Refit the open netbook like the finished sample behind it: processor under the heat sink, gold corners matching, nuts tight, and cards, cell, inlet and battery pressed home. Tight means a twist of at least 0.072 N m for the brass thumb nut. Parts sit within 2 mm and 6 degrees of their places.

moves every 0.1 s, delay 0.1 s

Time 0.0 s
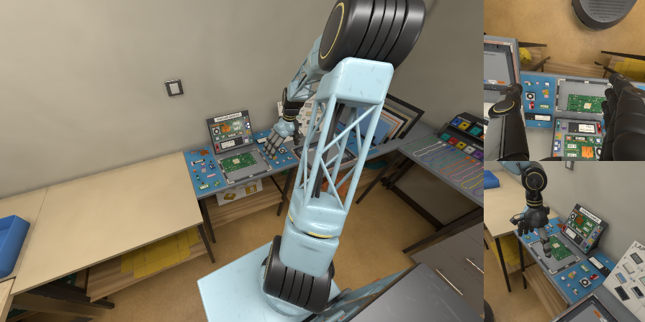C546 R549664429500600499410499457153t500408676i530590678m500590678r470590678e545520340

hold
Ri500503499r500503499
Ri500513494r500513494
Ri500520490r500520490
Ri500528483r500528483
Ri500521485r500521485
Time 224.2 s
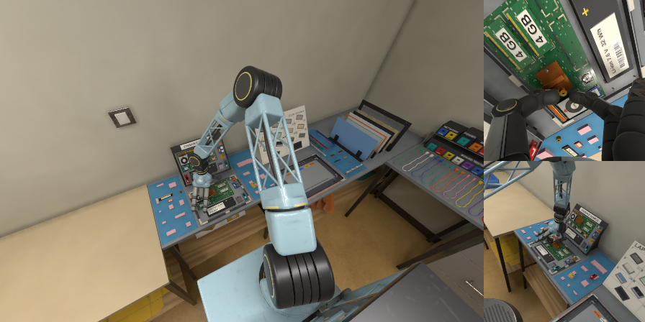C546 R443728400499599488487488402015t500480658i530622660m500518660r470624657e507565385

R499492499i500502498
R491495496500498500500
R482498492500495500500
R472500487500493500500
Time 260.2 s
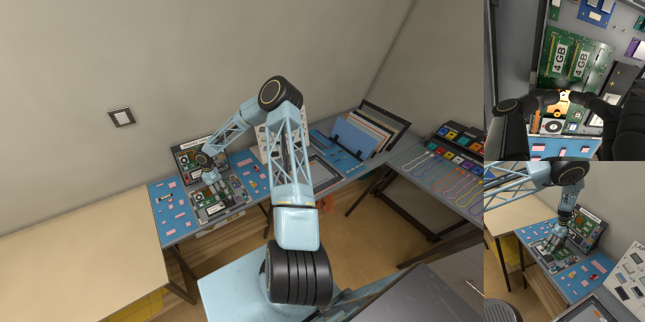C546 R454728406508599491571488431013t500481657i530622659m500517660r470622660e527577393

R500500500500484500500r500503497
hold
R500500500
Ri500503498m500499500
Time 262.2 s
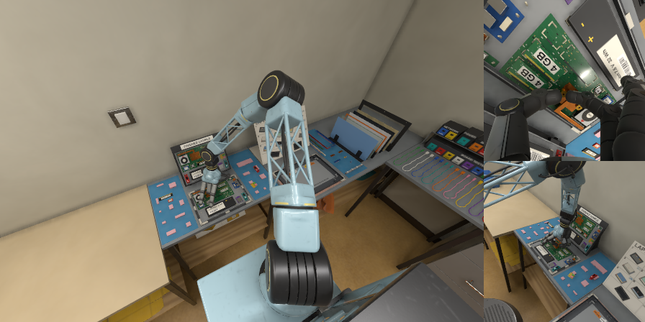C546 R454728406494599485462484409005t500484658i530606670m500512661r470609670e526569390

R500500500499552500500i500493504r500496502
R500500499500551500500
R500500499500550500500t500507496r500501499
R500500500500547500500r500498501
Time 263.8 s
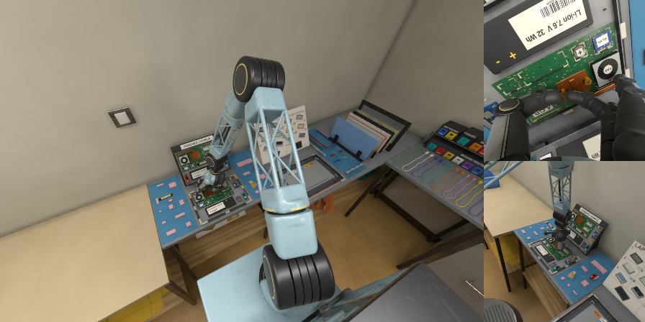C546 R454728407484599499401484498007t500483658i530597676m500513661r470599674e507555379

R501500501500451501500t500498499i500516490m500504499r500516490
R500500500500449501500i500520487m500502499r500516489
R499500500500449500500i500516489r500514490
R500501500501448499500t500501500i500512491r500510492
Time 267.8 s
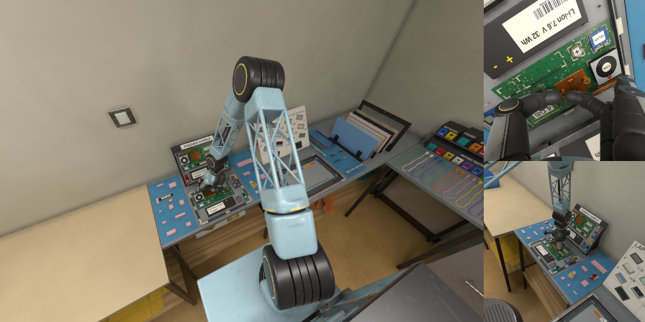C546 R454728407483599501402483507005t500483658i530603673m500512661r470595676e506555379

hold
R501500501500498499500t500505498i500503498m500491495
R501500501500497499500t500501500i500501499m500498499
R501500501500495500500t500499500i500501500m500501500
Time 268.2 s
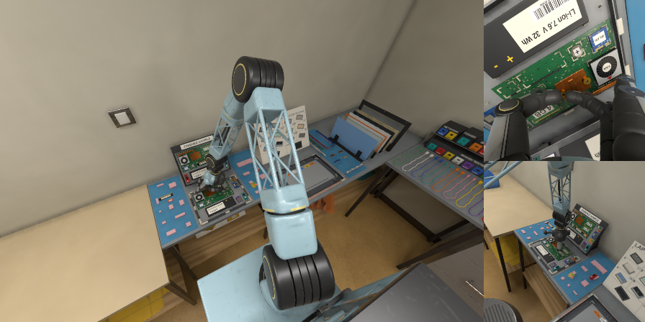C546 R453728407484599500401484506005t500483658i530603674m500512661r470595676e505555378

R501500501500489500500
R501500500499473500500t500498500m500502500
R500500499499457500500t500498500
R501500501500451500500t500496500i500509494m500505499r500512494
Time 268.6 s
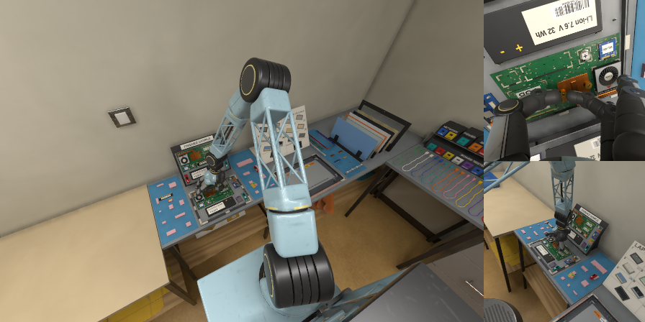C546 R454728407485599495404484477008t500482658i530603673m500513661r470595676e511557381

R500500500500450500500t500498500i500513491m500504499r500520489
R499500500500450500500t500500499i500512491r500520488
R500501500500449500500t500501500i500511491r500516489
R500501500501448500500i500510492r500511491
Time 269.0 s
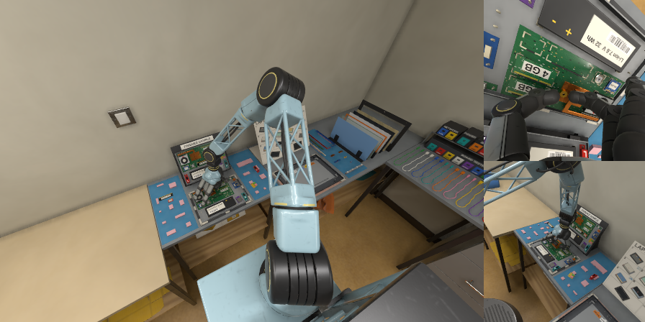C546 R454728406492599486447484417014t500480658i530615665m500517661r470614665e525567389

R500500499502447500500t500501500r500508494
R500500499503447500500i500504496
R500500500503448500500
R500500500502449500500i500501499r500501499e502511505
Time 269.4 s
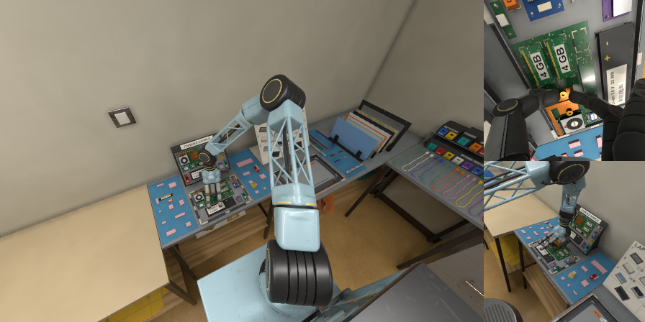C546 R454728406503599487524487404013t500481658i530623659m500517661r470624658e528575392

R500500499500450500500i500503497
R501501500500452499500i500503497
R500500500500458500500i500505496
R499500499500476500500
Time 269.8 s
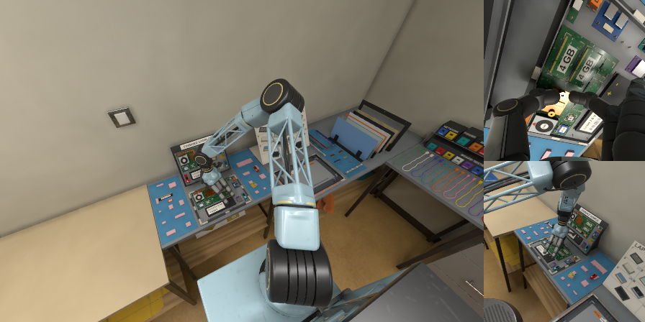C546 R454728407510599493583488446013t500481658i530620661m500517661r470625657e529579394

Ri500505496
Ri500504497
Ri500502498
Rt500502500m500497500
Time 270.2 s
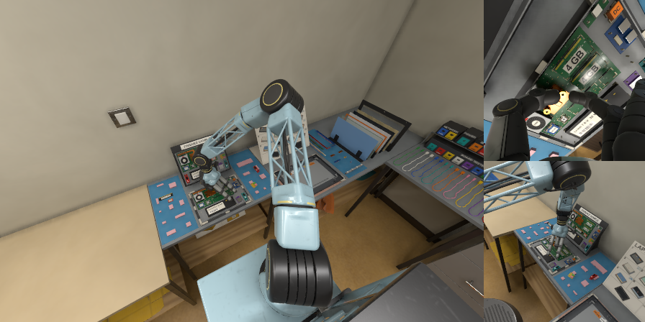C546 R454729406511599494590488458013t500481658i530625657m500517661r470625657e529579394

R500499500500501500500t500501500m500494500
R500499499500502500500i500501499e503501500
R500500499500503500500m500494499
R500500500500503500500m500494499
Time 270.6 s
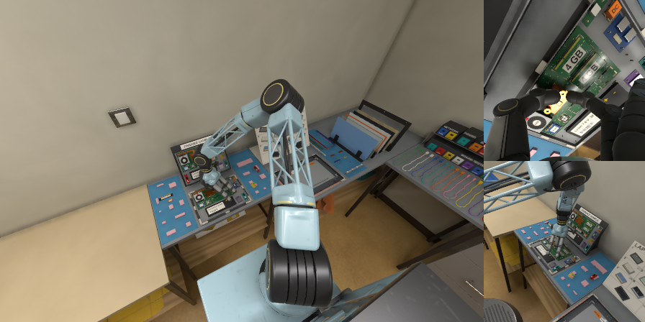C546 R454728406510599494589488456008t500481658i530623659m500512661r470625657e529579394

R500500500500504500500t500502499m500498499r500499501
R500500500500511500500t500504497i500499500m500494496r500496504
R500500500500528500500t500507496i500495504m500491494r500493506
R500500500500543500500t500508496i500492506m500489493r500493506
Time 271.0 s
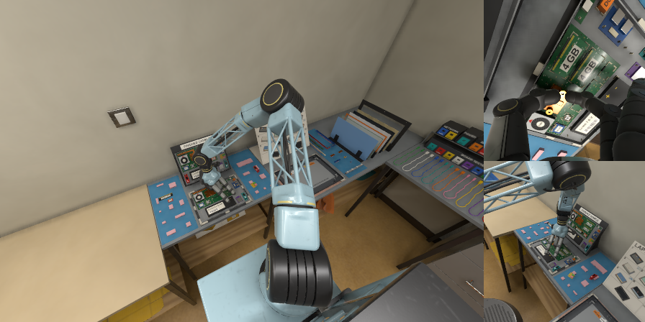C546 R454728406510599492581488443007t500481658i530620661m500511661r470623659e529579394

R500500500500549500500i500493505m500488493r500492506e500493497
R500500501499550500500t500508496i500496503r500492506
R501500501498551500500i500499501r500492506
R501500501498553499500r500492505
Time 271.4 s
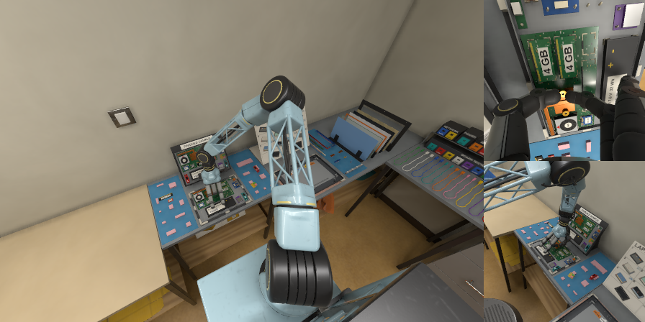C546 R453728406502599487522487403007t500482658i530607671m500512661r470613666e529576393

R501500501497553500500m500487492r500492505
R501500500498552501500
R501500500498551500500i500499500r500493504
R501500500499550500500
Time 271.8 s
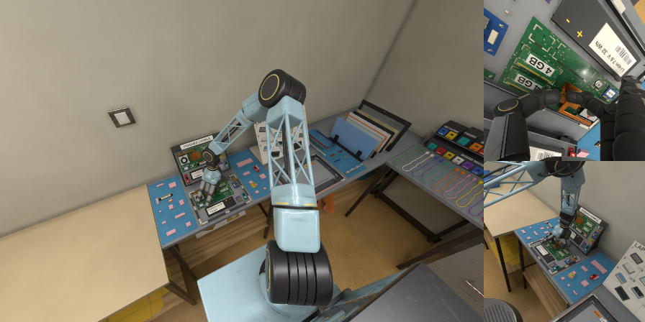C546 R453728406491599486446483417006t500482658i530609670m500512661r470605672e526569390

R501499500500549500500
R501499500500549500500i500495503r500497501
R501500499500550500500i500493504
R501499500500543500500r500497501
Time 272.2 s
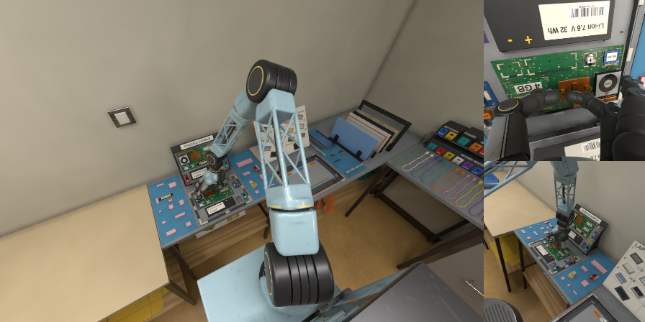C546 R453728407484599495404483478006t500482658i530605672m500512661r470599675e516560383

R501499500500523500500r500496501
Ri500497501
hold
Ri500497501
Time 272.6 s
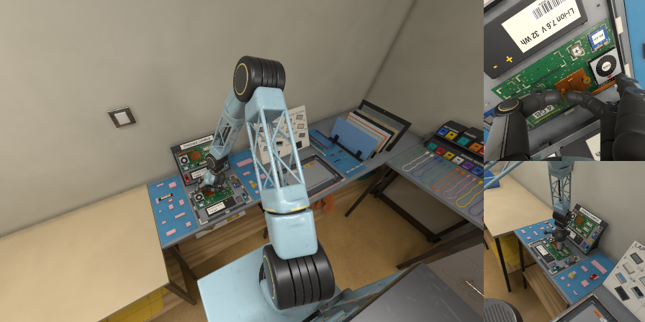C546 R453728406483599501402483508006t500483658i530599675m500512661r470594676e506555379

R500500500500500500500i500496501m500486491
hold
hold
hold
R501500500500498500500t500505497m500490494
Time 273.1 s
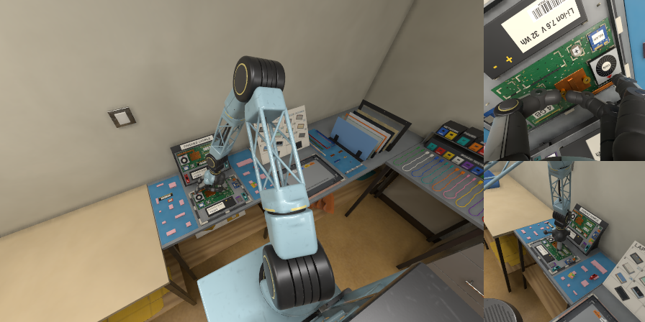C546 R453728407483599501402483508006t500483658i530595676m500512661r470594676e506555379

R501500500500496499500t500501499m500497498
R501500500500494499500t500499500m500501500
R501500500500490500500
R501500500500474500500t500498500m500501500
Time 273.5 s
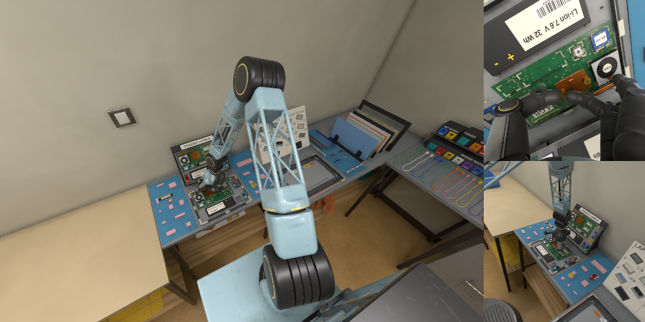C546 R453728407484599500401484502007t500483658i530594676m500512661r470594676e507555379

R501500500500457500500t500498500m500502500
R500500501499451500500t500496500i500504498m500504500r500504498
R500500501499451500500t500498500i500513494m500504499r500513494
R500500500500451500500t500501500i500520489r500517491
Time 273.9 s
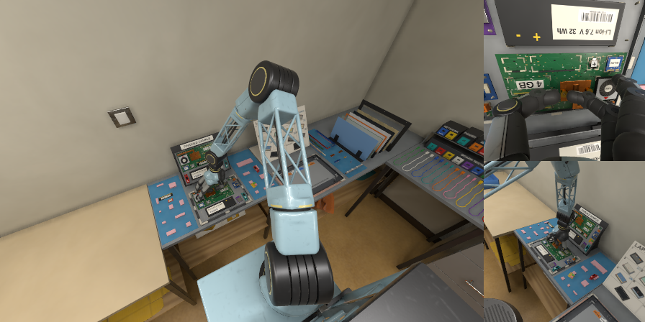C546 R453728406486599491415484450011t500480658i530595676m500515661r470595676e520562385

R500500500501449500500i500516490r500520488
R500500500501447500500i500515489r500517488
R499501500502447499500i500511492r500512491
R499501499503448500500r500507494
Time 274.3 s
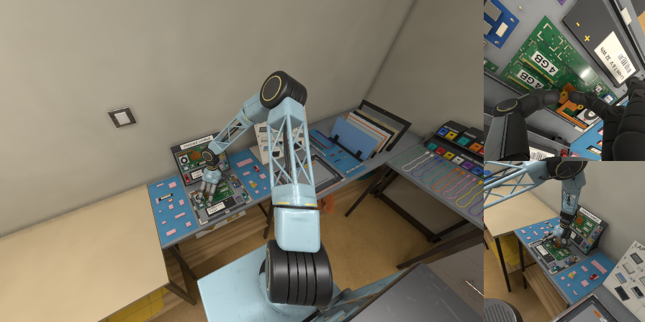C546 R454728406496599485475484405013t500481658i530615664m500517660r470617663e528572391

R499500499502448500500i500504496
R501500500501449500500i500502498e502511505
R500500500501450500500r500501499
R499500499500451500500m500499500
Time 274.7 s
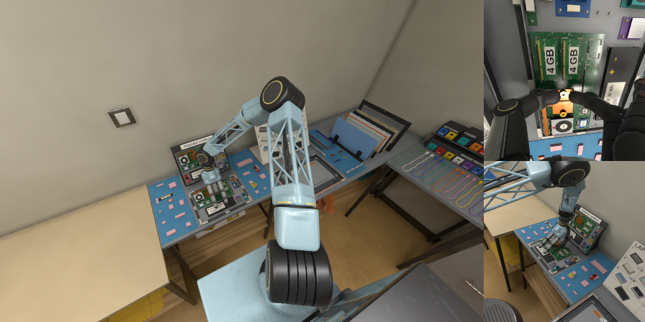C546 R454728406506599489551487415013t500481658i530623658m500517660r470624658e529577394

R499500499500458500500e502507503
R500500500500476500500
R501500500
hold
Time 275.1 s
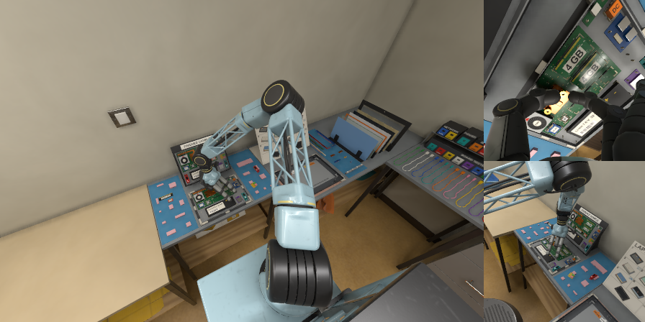C546 R454728406511599494590488458012t500481658i530625657m500517660r470624657e530580395

hold
Rt500502500m500497500
R500499500500502500500t500505500m500495500
R500499500500503500500t500500499m500495500
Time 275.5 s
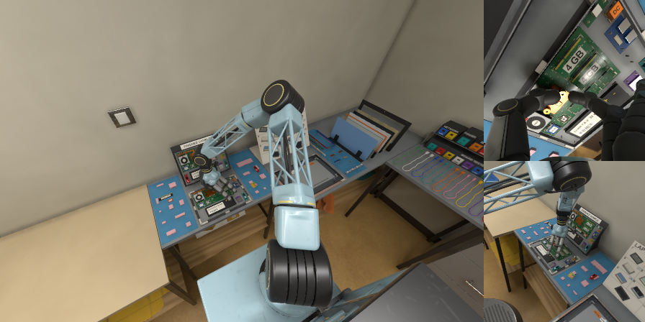C546 R454728406511599494590488458012t500481658i530625657m500516660r470624657e530580395

R500500500500503500500t500499500m500495500
R500500500500504500500t500499499m500495500
R500500500500507500500t500502499m500498499
R500500500500512500500t500506497i500496504m500493495r500496504
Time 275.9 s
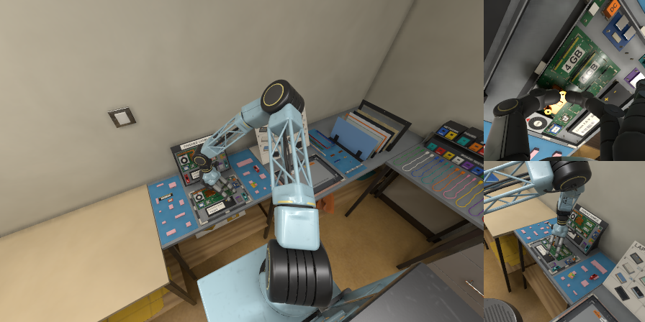C546 R454728406511599493587488453006t500481658i530625657m500511661r470624657e529580395

R500500500500516500500t500510495i500493506m500487491r500493506
R500500499500518500500t500512493i500493506m500482487r500493506
R500500499500519500500i500492506r500492506
R500500499500518500500t500513493i500492506m500480487r500492506e502498499
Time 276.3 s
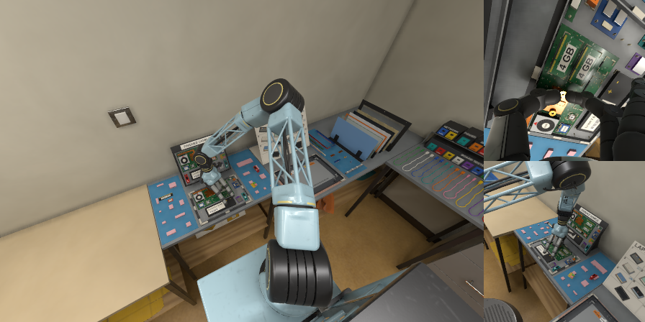C546 R454728406509599491575488435006t500482658i530619662m500511661r470619662e529579394

R500500500500518500500i500492506r500492506
R500500500500518500500i500492505r500492505
R500500500500518500500i500492505r500492505
R500500500500518500500i500492505r500493504
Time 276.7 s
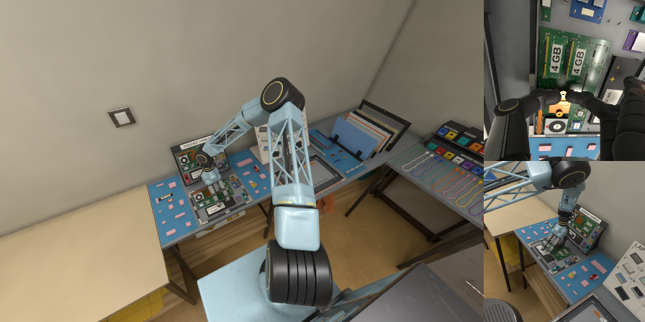C546 R454728406506599489554488417006t500483658i530610669m500511661r470610669e529577393

R500500500500518500500i500492505r500493504
R500500500500518500500
R500500500499518500500i500497501r500495502
R500500500499518500500e502500500
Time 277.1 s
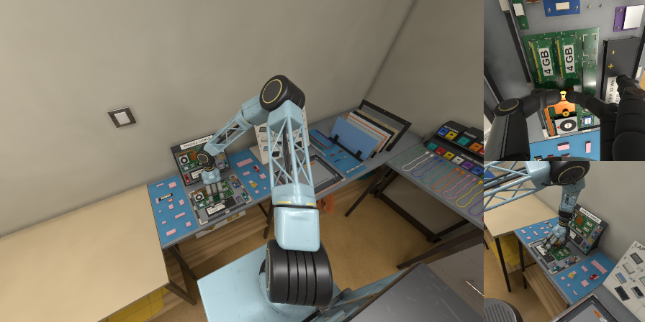C546 R454728406503599488528488405006t500483658i530601674m500512661r470601674e528575392

R500500500499519500500i500499500r500496501
R500500500499519500500i500497501r500496502
R500500500499518500500i500496502
R500500500498518500500
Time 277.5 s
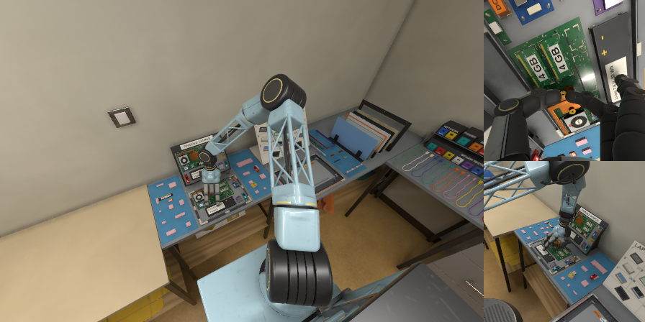C546 R454728406500599486500486401006t500483658i530598675m500512661r470596675e529574392

R500500500498518500500
R500500500499518500500
R500500500499518500500
R500500500499518500500
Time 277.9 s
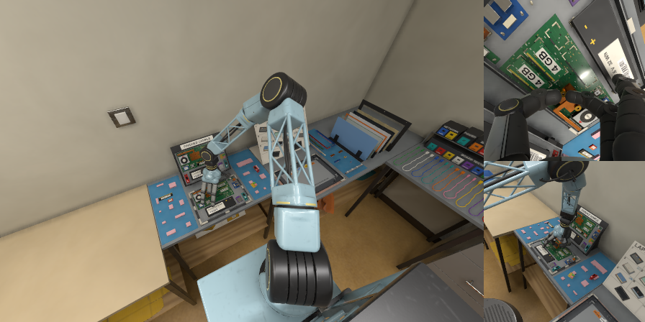C546 R454728406496599485473484405006t500483658i530595676m500512661r470594677e528572391

R500500500499518500500
R500500500499518500500
R500500500500518500500
R500500500500518500500
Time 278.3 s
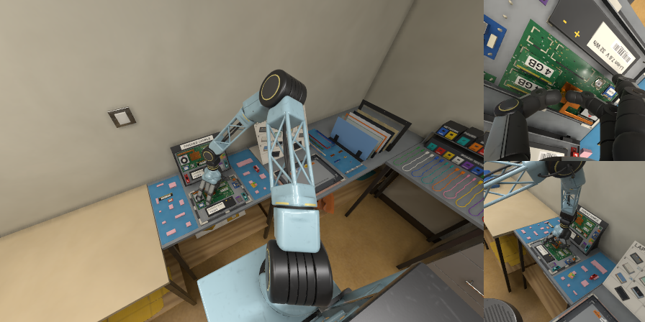C546 R454728406492599485448483416006t500483658i530595676m500512661r470594677e527569390

R500500500500518500500
R500500500500518500500
R500500500500518500500
R500500500500519500500
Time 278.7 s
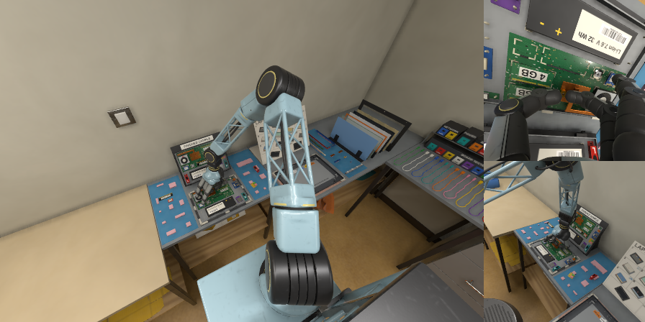C546 R453728406488599488427483434006t500483658i530595676m500512661r470594677e524565387

R500500500500518500500
R500500500500518500500
R500500500500518500500
R500500500500518500500
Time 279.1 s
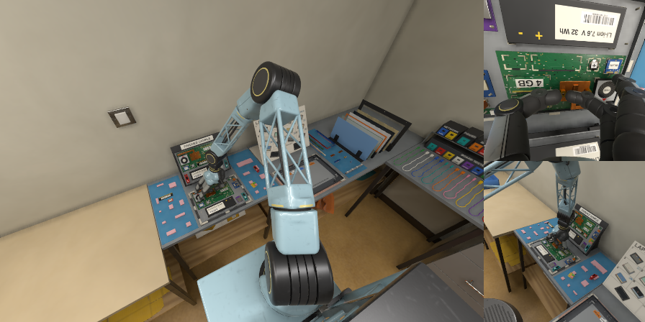C546 R453728406485599492411483457006t500483658i530595676m500512661r470594677e519561385

R500500500500518500500
R500500500500518500500
R500500500500518500500
R500500500500518500500
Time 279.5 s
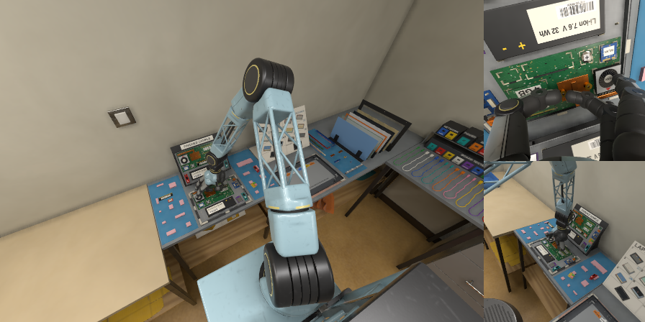C546 R453728406484599496403483484006t500483658i530595676m500512662r470594677e512557382

R500500500500517500500
R500500501500511500500
hold
hold
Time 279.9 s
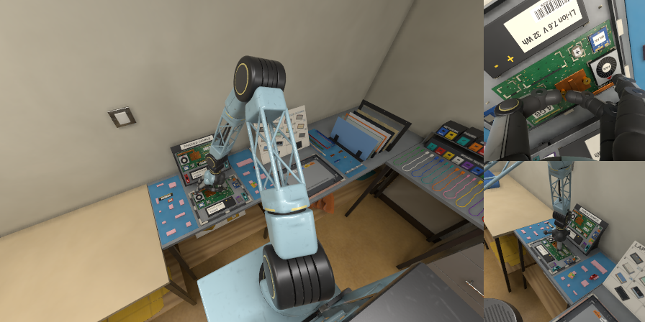C546 R453728407483599500402483507006t500483658i530595676m500512662r470594677e507555379

R501500501500498500500t500509495m500484489
R501501501500497500500t500503499m500494497
R501501501500494500500t500499500m500501500
R501501501500489500500
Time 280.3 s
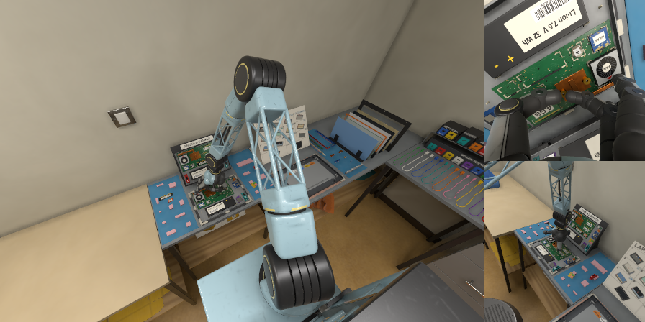C546 R453728407483599500402483506006t500483658i530595676m500512662r470594677e507555379

R501501500500473500500t500498500m500501500
R501500500500457500500t500497500i500504498m500503500r500504498
R501500501500451500500t500496500i500510495m500505499r500510495
R500500501500451500500t500497500i500512494r500512494
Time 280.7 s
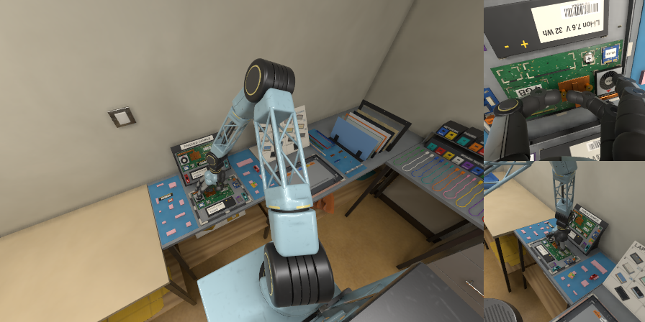C546 R454728406484599494407483467009t500482658i530596676m500513662r470595676e516560384

R499500500500451500500t500499500i500513492r500514492
R500500500500450499500t500501500i500514491r500515490
R500500500501450499500i500513490r500514490
R499500499502449500500i500511491m500499499r500512491e506517508
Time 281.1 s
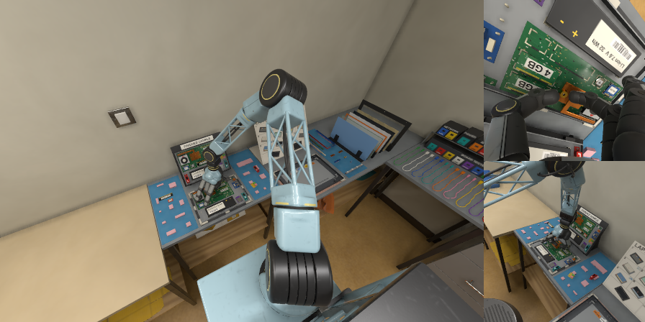C546 R454728406493599485455483412015t500480658i530612667m500518661r470611668e528570390

R499500499503447500500t500501500r500508494
R500501500503448500500i500507494r500504496
R499500500501449500500r500502498e501511505
R500500499500450500500i500507494r500503497
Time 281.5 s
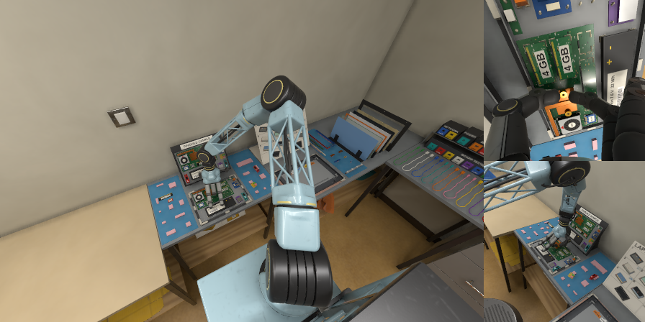C546 R454728406504599488532487406013t500481658i530618663m500517660r470623659e529576393

R500500500500451500500
R500500500501456500500e502507503
R500500499500474500500
R501500500500492500500
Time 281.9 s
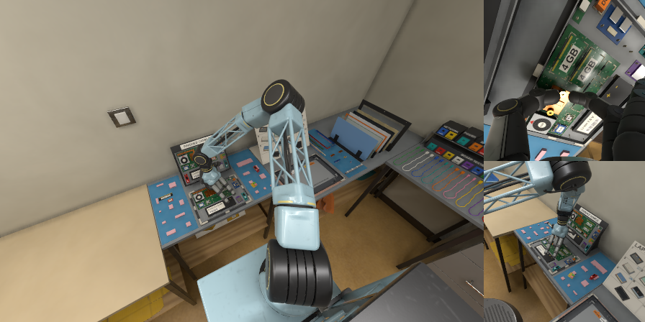C546 R454728407510599493587488451013t500481658i530624657m500517660r470622659e531580395

R500500500
hold
Rt500502500m500498500r500502498
R500499500500502500500t500505500m500495500
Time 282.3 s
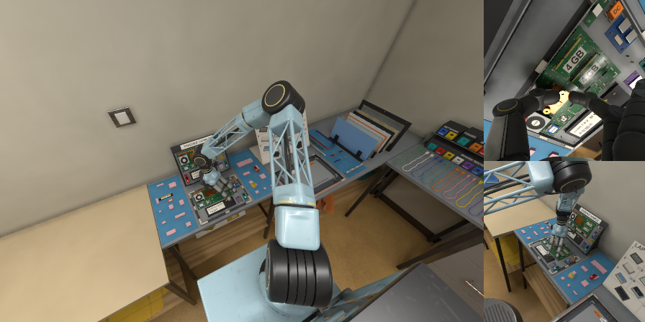C546 R454728406511599494590488458013t500481658i530625657m500517660r470622659e531581395

Rt500501500
R500500500500502500500t500500499m500495500r500503497
R500500500500503500500m500495500
R500500500500505500500m500495500
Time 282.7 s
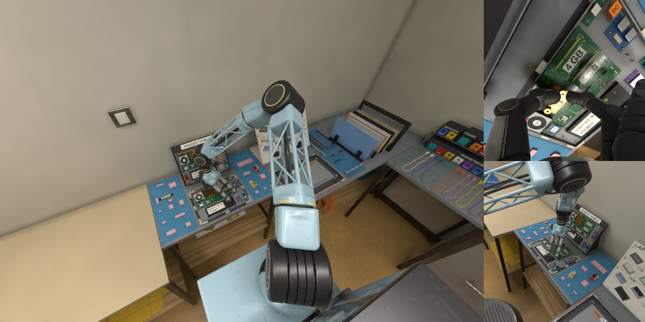C546 R454728406511599494589488456008t500481659i530625657m500512660r470621660e530581395

R500500500500507500500t500503499m500496498r500503497
R500500500500512500500t500508496i500496503m500490493r500500499
R500500500500517500500t500512494i500492506m500484489r500496503
R500500500500518500500t500512493i500492506m500482487r500494505
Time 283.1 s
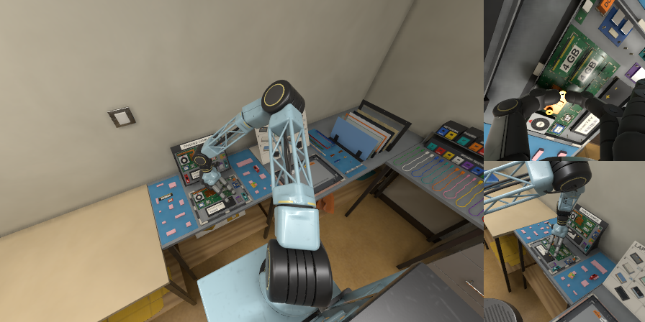C546 R454728406510599493583488445006t500482658i530624658m500511661r470619662e530580395

R500500500500518500500t500513493i500492506m500480487r500495504
R500500500500518500500i500492506r500496503
R500500500500518500500i500492505
R500500500500518500500i500492505r500497502e502500500
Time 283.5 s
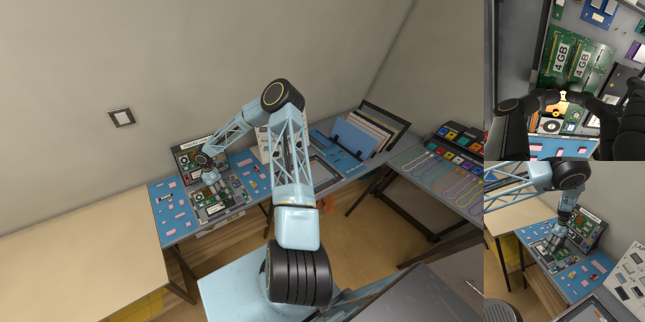C546 R454728406508599490564488425006t500482658i530613666m500511661r470612668e529578394

R500500500500519500500i500492505
R500500500500519500500i500492505r500498501
R500500500500518500500i500492505
R500500500499518500500i500493504r500498501
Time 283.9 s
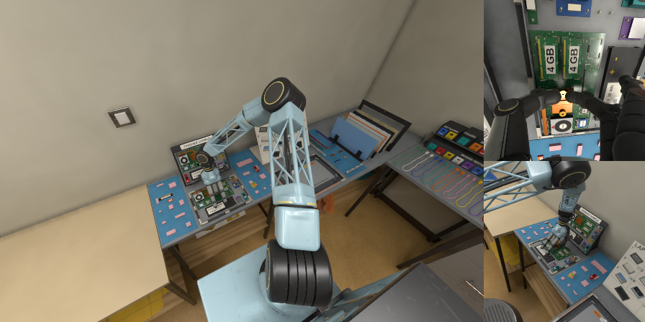C546 R454728406505599489540488409006t500482658i530604672m500511661r470608670e530577393

R500500500499518500500r500496502
R500500500499518499500
R500500500499518499500r500496502
R500500500499518500500i500499500r500495502
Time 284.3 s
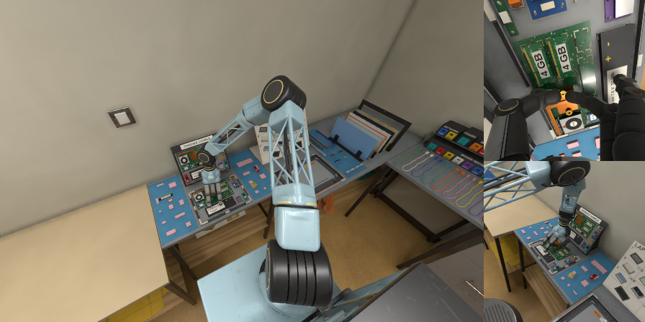C546 R454728406502599487514487402006t500482658i530597676m500511661r470604672e529575393

R501500500499518500500
R501500500499519500500i500499500r500495502
R500500500499519500500i500498500m500480486r500495502
R500500500499518501500
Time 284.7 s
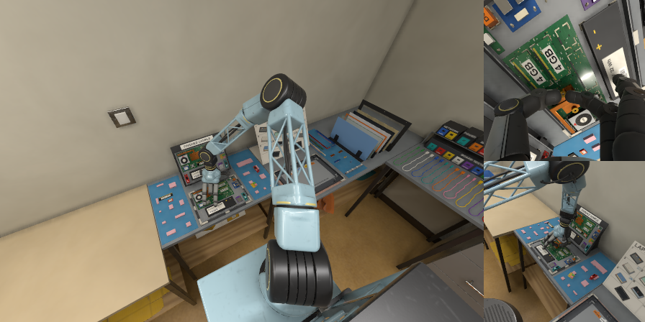C546 R454728406498599485486485402005t500483658i530596676m500511661r470599674e529573392

R500500500499518501500
R500500500499519500500
R500500500499519500500
R500500500499518500500
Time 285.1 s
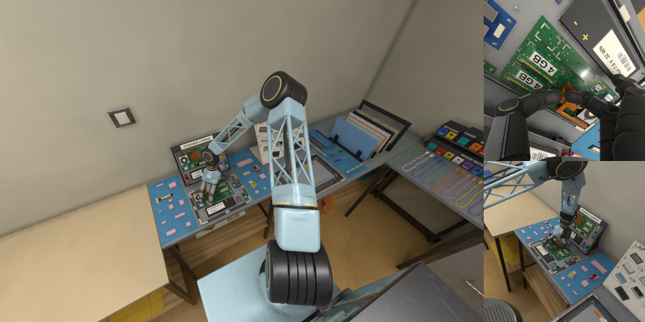C546 R453728406493599485459484410005t500483658i530594676m500511661r470595676e528571391

R500500501499518500500e500496498
R500500501500519500500
R500500500500518501500
R500500500500513500500
